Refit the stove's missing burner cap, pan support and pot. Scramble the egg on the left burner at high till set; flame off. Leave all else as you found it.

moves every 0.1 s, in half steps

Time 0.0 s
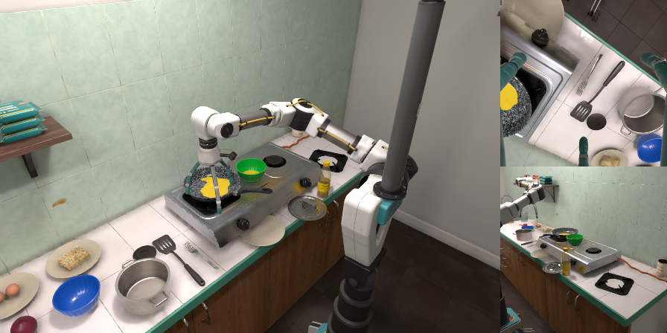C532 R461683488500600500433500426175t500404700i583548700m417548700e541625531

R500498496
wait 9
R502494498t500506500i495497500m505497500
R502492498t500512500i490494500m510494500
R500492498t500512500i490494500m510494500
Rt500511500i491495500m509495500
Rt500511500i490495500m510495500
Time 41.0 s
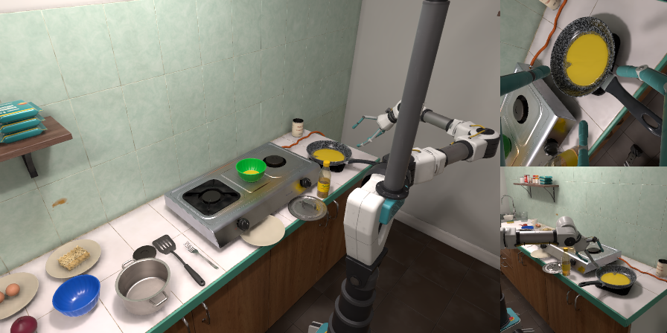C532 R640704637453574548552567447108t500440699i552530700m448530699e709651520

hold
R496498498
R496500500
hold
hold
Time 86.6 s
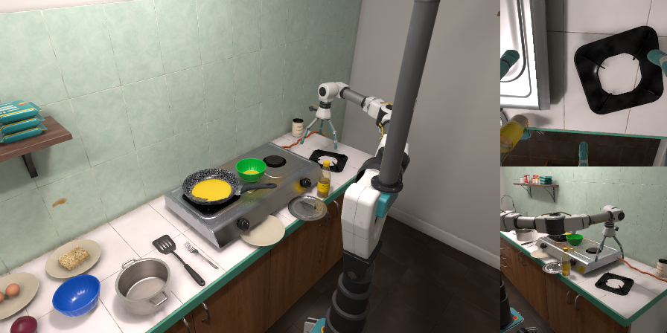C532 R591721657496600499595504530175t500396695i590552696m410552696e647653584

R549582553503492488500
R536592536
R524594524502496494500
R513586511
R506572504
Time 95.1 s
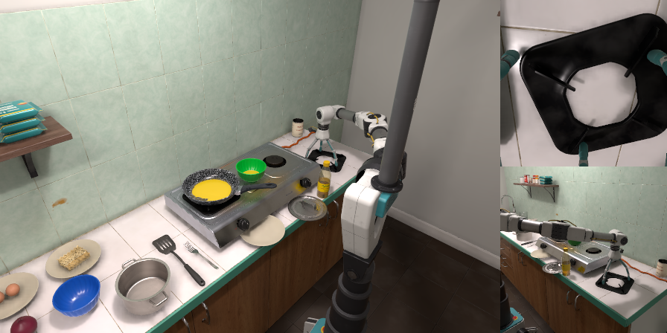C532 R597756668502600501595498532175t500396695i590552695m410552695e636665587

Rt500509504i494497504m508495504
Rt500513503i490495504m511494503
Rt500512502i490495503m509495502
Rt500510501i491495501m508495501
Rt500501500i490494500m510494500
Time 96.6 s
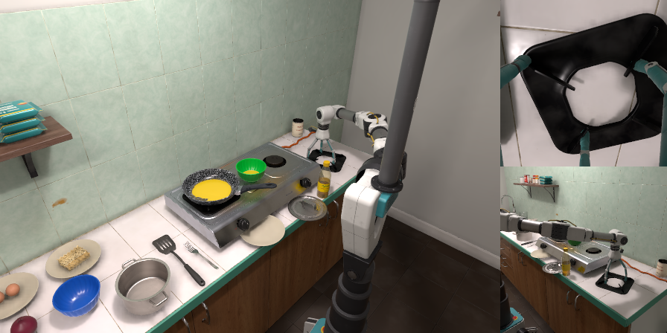C532 R597756668502600501595498532156t500411699i570542702m431543701e636665587

hold
R498496494t500520504i495486502m506484502
R498492494
R498482494i496486502m505484502
R500470496
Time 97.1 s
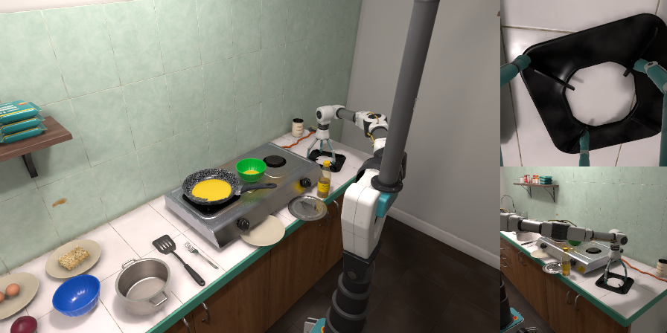C532 R597756667502600501595498532156t500410699i570542702m430542701e636665587

R502458496t500520504i485490503m516489503
R502452494
R500452494
R498460494
R498472496e488490501
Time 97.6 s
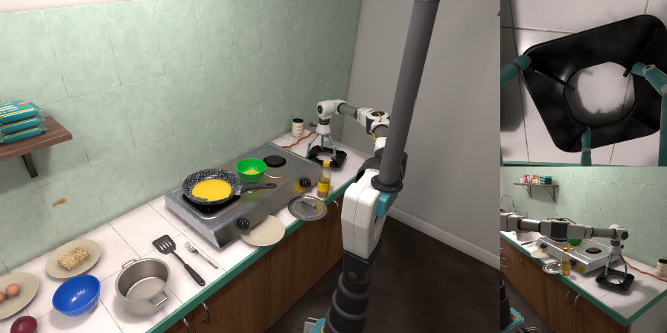C532 R597747667502600501595498532150t500411699i565543703m436543702e638662587

R500484496500500498500
hold
hold
hold
R496482494i491488502m509488502
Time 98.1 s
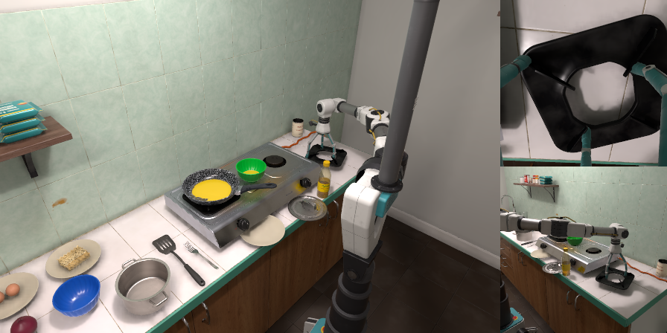C532 R597746668502600501595498532150t500411699i564543703m436543702e637660587

R491468491
R479442487500502500500
R469420480500504500500
R458400475500506500500
R448394470500508498500
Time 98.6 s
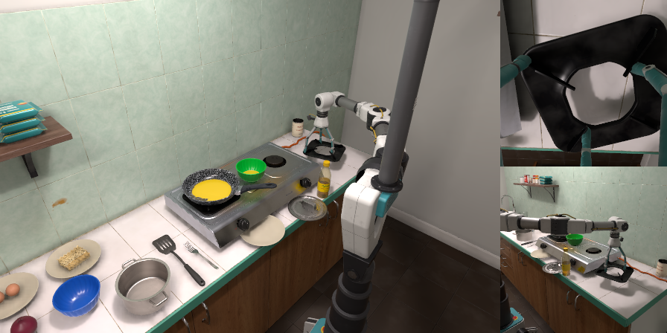C532 R592734665502600501595498530150t500411699i565543703m436543702e638656587

R430406465500510498500
R415426458500510498500
R397454451500512500500i492487502m509487502
R385474446500514500500
R378488442500514500500
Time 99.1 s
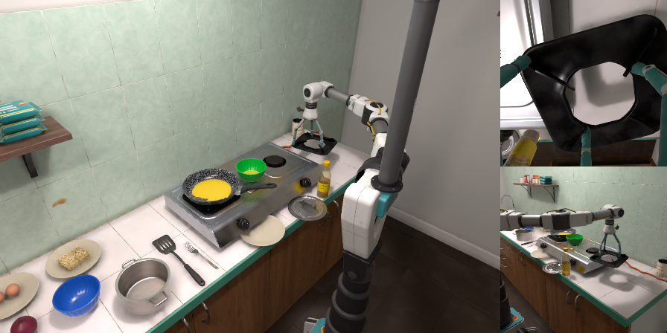C532 R573721657502600501597498522150t500411699i565543703m436543702e631651588

R376492442500514500500e429494509
R374494440500514500500e426494505
R374494442500516500500e418494503
R374496440500516500500
R374496442500516500500
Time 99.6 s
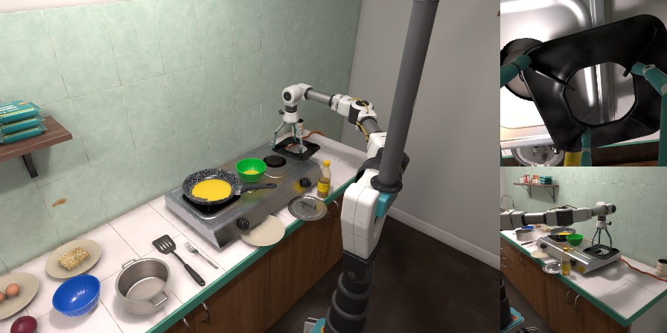C532 R546720645502600500599498511150t500411699i565543703m436543703e615650589

R378498442500514500500
R383502444500514500500
R403512452500512500500
R424518463502510500500
R452518475
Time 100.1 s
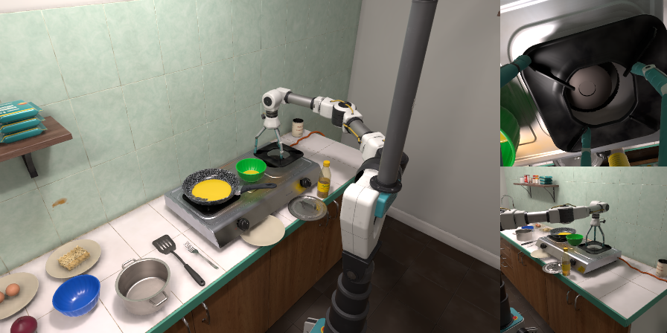C532 R524722635503600500600497501150t500411699i565543703m436543703e597650587

R475516484
R491510491
hold
hold
R500494496500500500500
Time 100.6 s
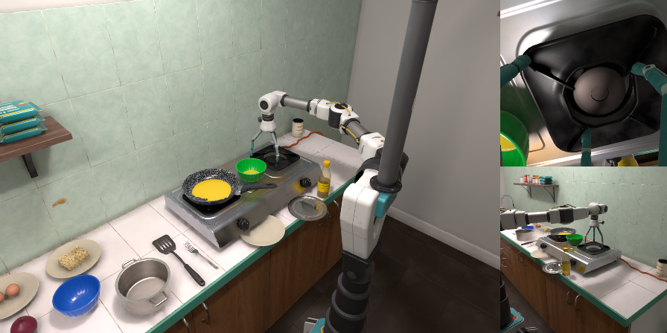C532 R519726633502600500600498500150t500411699i565543703m436543703e595652587

hold
R502496496i492486502m508486502
R500500496
R500504496
R498510496
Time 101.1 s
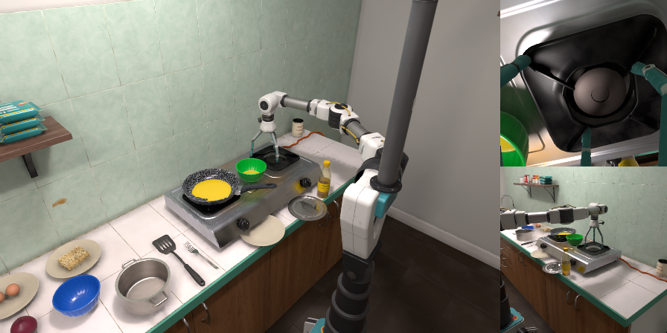C532 R518727633502600500600498500150t500410699i565543703m436542703e595652587

R498516496500498500500
R498520494
R498522494
R500518496i490489502m510489502
R500514496
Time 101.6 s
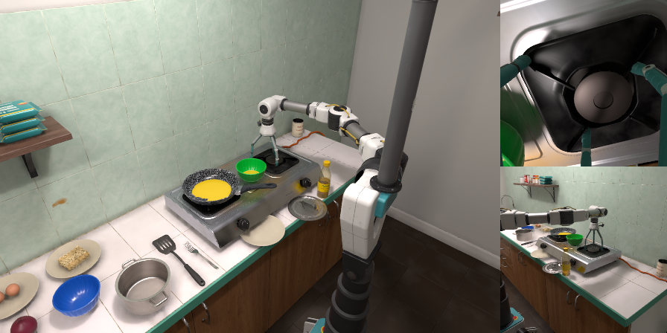C532 R518732633502600500600498501150t500411699i565543703m436543703e594654587

R500508496
R500506496
hold
hold
hold
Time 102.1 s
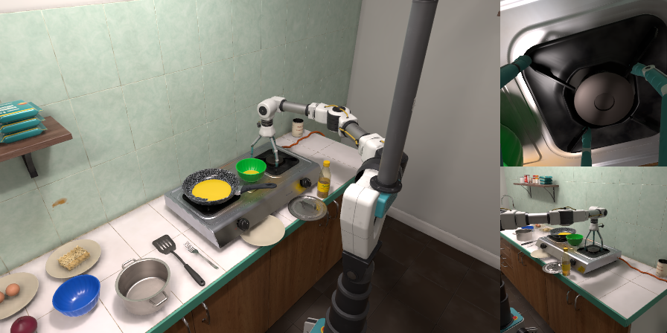C532 R518733633503600500600497501149t500411699i564543703m437543703e593655587

Rt500518504i492489502
Rt500511503i499493501m502493501
Rt500499501i512501498m488501499
Rt500491499i521506495m479506496
Rt500491499i522506495m478506495
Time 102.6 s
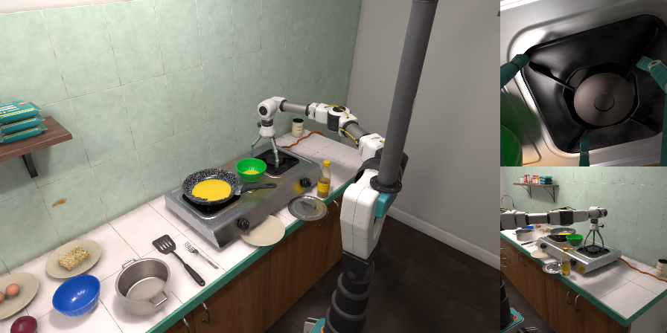C532 R518733633503600500600497501166t500407699i575545701m425545701e593655587

Rt500493498i513505496m487505496
R500498496t500498500i503501499m497502499
Ri499500500m501500500
hold
R500492496t500501500
R500486496
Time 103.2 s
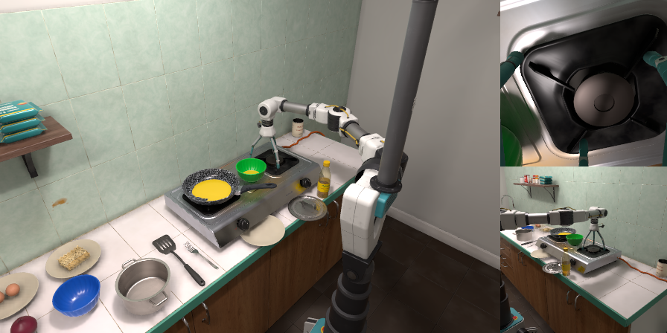C532 R518733633502600500600498501175t500401698i586549698m415549698e594655587

R500474496
R502464496
R502448496
R500430496
R500412496
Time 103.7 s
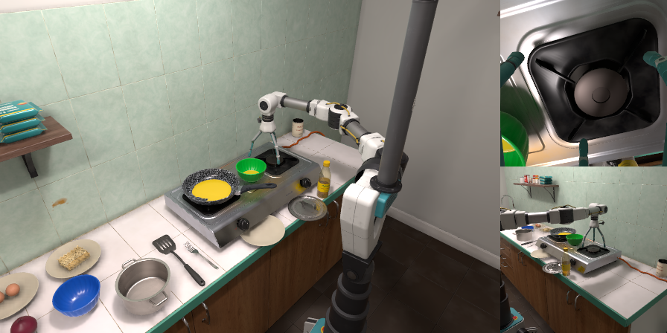C532 R518725633502600500600498501175t500401698i586549698m415549698e594652587

R498398496
R500396496
R500404496
R502426494
R502446496
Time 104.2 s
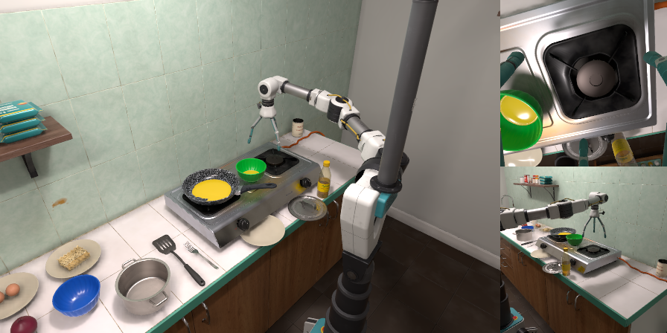C532 R518705633502600500600498501175t500401698i586549698m415549698e592643585

R500468496
R500484496
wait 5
R502498496
hold
hold
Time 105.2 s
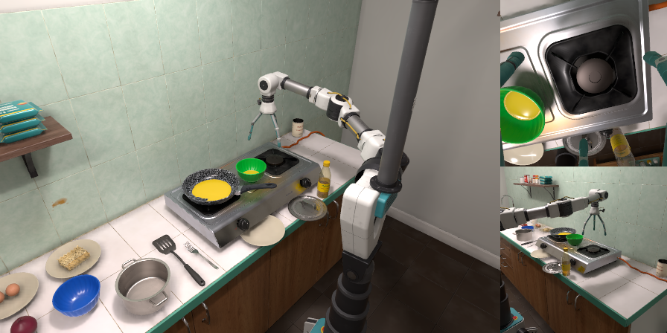C532 R518701633502600500600498501175t500401698i586549698m415549698e592641585

R500498496
hold
Rt500501501i498499501m501499501
Rt500502501m502499501
Ri498499501m502499501
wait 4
R500494496t500506500i494497500m506497500
R500490496t500512500i489494500m511494500
Rt500512500i489494500m511494500
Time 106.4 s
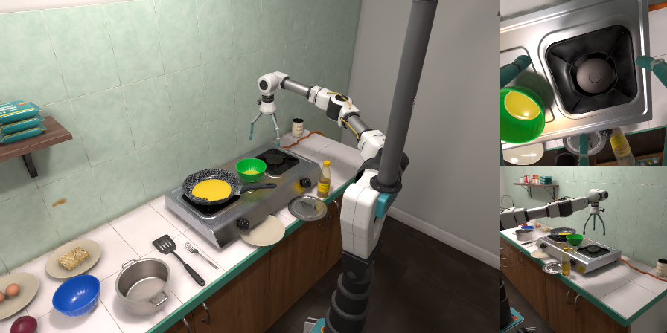C532 R518701633502600500600498501160t500413700i574543699m426543699e592641585

Rt500512500i489494500m510494500
Rt500512500i489493500m511494500
Rt500512500i489493500m511494500
Rt500512500i489493500m511494500
Rt500512500i489494500m511493500
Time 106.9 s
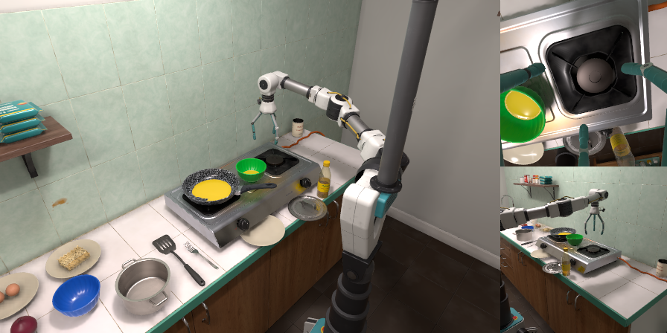C532 R518701633502600500600498501123t500432700i558533699m441534699e592641585

Rt500512500i489494500m511493500
Rt500512500i489494500m511493500
Rt500512500i489494500m511494500 B497501505
Rt500512500i489494500m511494500 B491502515
Rt500512493i489494490m511494490 B483504528
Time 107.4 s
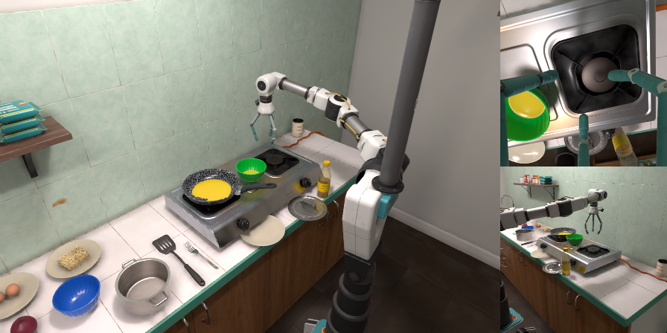C532 R514701629502600500600498504077t500454699i538522699m461522699e590641584

Rt500512482i490494480m510494480 B476505541
Rt500512472i490494471m510494471 B469507552
Rt500506490i499499499m501499499 B463508560
Rt500505498i495497498m505497498 B459508567
Rt500502493i498499492m502499492 B456508573
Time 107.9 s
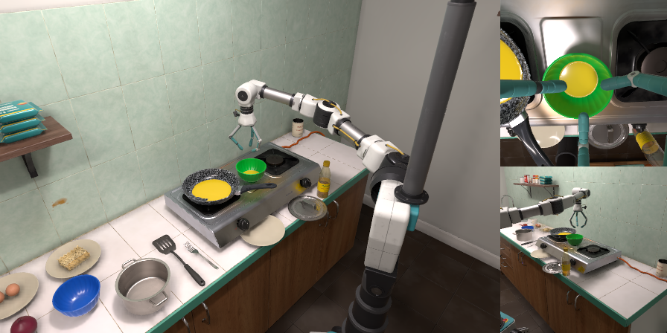C532 R490700593502600501597498525046t500470678i525515678m475515678e575641568

Rt500502497i497498495m503498495 B454508576
R504498500t500504497i496498498m504498498 B453508577
Rt500499498i502501499m498501499 B455508575
Rt500501497i499499496m501499496 B458508571
Rt500504497i495497496m505497496 B462507564
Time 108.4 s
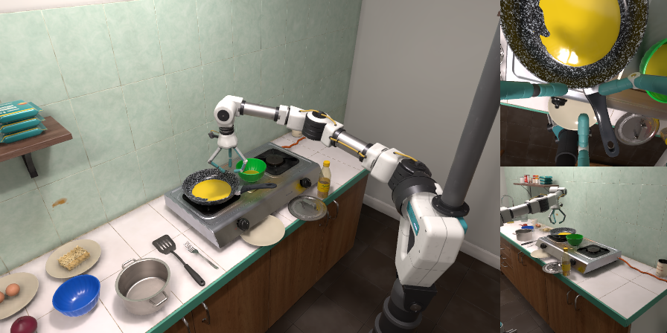C532 R471701543502600501586498551042t500472670i524513670m476513671e560641541

Rt500498498i503502498m498502498 B466506555
Rt500498498i503502498m497502498 B472505545
Rt500497499 B480505534
B488503522
Rm499500499 B495501510
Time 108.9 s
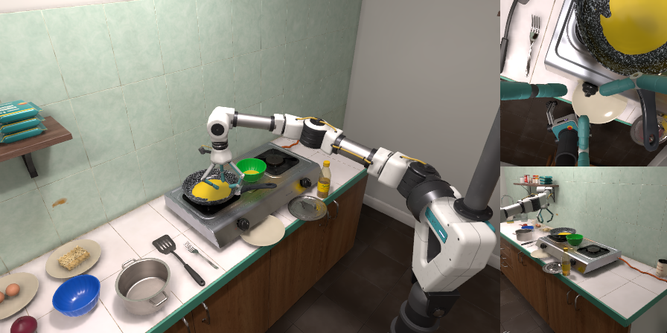C532 R468701518502600502578498562045t500471668i525514668m475515668e555641526

hold
hold
hold
hold
hold
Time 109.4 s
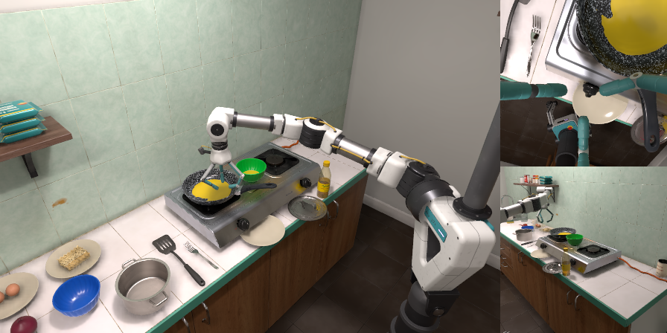C532 R468701518502600501578498562046t500471668i525514668m474515667e555641526

hold
hold
hold
R497496488498500504500
R490498475496502506500
R477500456493504512500
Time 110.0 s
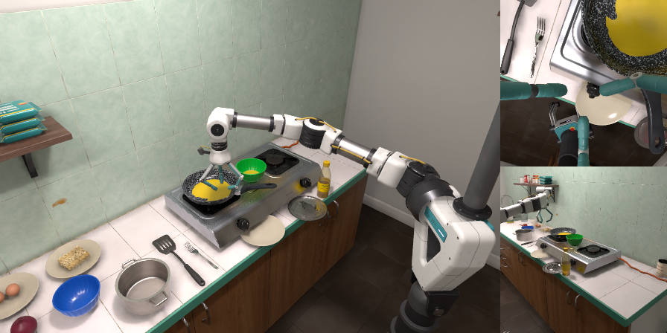C532 R466701516499600500579501562046t500471668i525514668m474515667e555641525

R466502440491506517500
R453506421486508523500
R448510410484510527500
R442516402482510529500
R440520400482510531500
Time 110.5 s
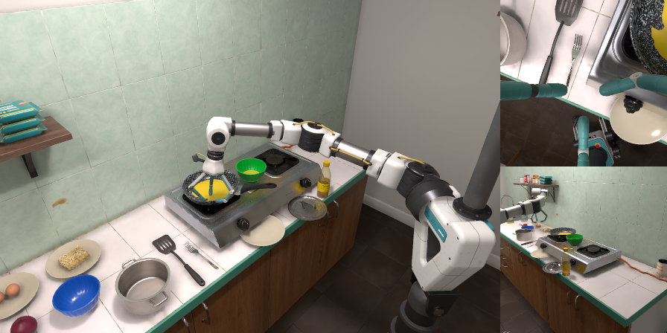C532 R454703498482598490581521555046t500471668i525514668m474515667e554645525

R440526400482508531500
R440530402482508531500
R442536402482508529500
R442540402482510529500
R444546404482510529500
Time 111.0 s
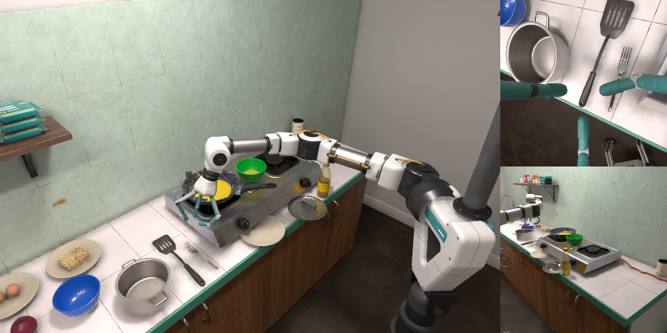C532 R439711476460590480577544546046t500471668i525514668m474515667e551652522

R444548406482510529500
R446552408482508529500
R446554408484508529500
R451554417486508525500
R459548427487506521500
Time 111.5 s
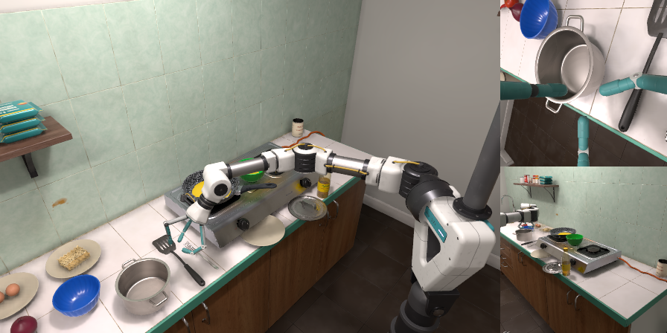C532 R425722456443577473569563534046t500471668i525514668m474515667e548662516

R469536446491506517500
R480524463493504514500
R491510479
R499504490
R502500496
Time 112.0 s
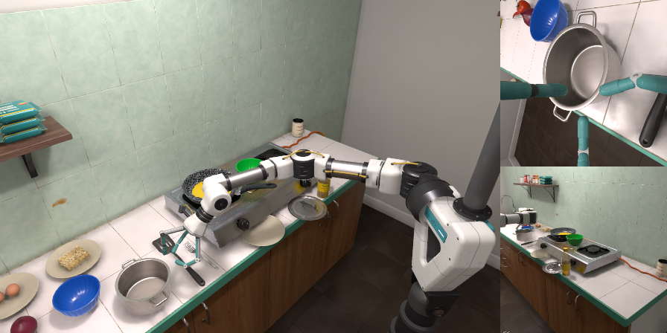C532 R421726450437572471565569530046t500471668i525514668m474515667e546667513

hold
hold
R500504498
R498514496
R494528494
R493542491500502500500
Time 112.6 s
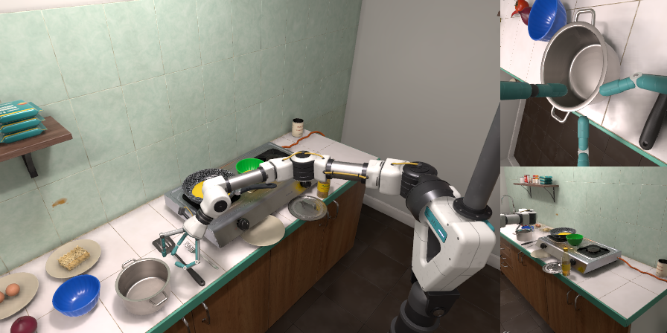C532 R420729450437572471565569530046t500471668i525514668m474515667e546669512

R491554489
R489564487500504500500
R489562489
R491556489
R492544493
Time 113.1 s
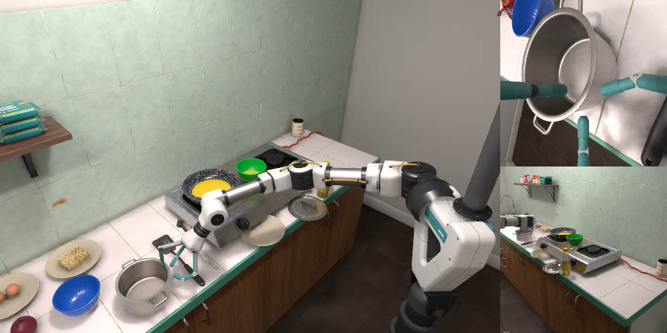C532 R418741448437572472566569529046t500471668i525514668m474515667e544676506

R494536494
R496526494
R498520496
R500514496
R500510496
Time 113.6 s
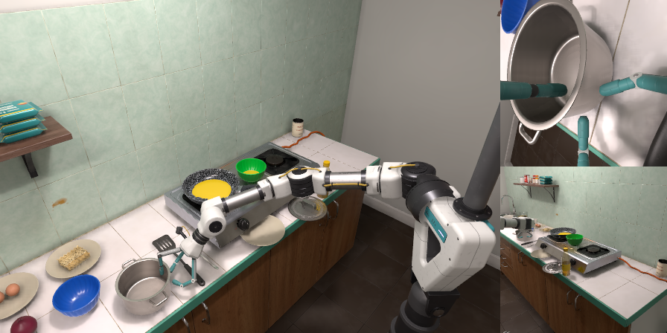C532 R416749447436572472566569529046t500471668i525514668m474515667e544680502

hold
hold
hold
Rt500503499i497498499m502499500
Rt500505499i495497499m504498500
Rt500505500m504498500
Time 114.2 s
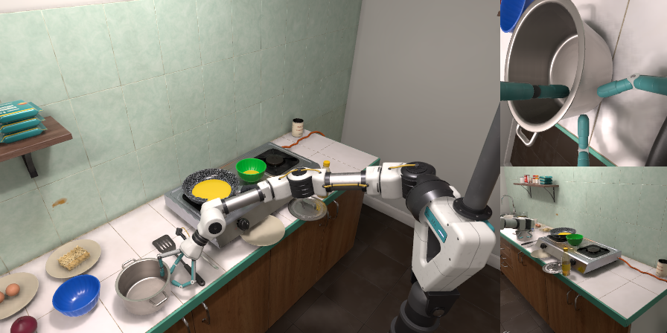C532 R416750447436572472566569529038t500475667i521512667m477513667e543680501

Rt500504500i496498500m504498500
Rt500504500i496498500m504498500
R504496498t500505500i496498500m504498500
Rt500505500i496498500m504498500
Rt500504500i496498500m504498500
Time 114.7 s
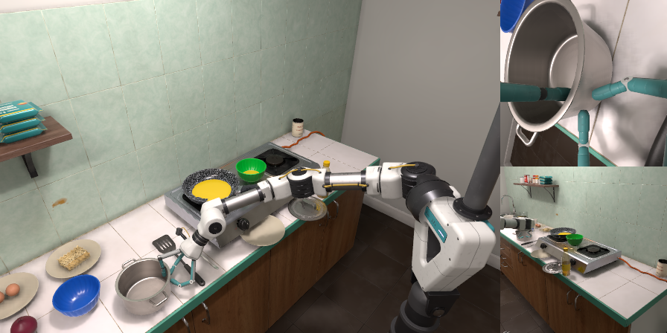C532 R416750447436572472566569529024t500482667i515509667m483510667e544680501

Rt500505500i496498500m504498500
Rt500504500i496498500m504498500
Rt500505500i496498500m504497500
Rt500499500i496497500m504497500
Ri496497500m504498500
